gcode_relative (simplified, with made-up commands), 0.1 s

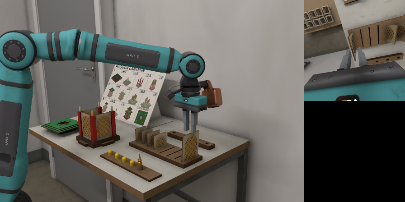R 655 -287 131, 0 0 -100, -21 98 1, 21. Camera 22 -1142 502, 48 84 -25, 87 -50 -2

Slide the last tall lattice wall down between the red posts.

G91 G1 X0.1 Y0.6 Z-10.1
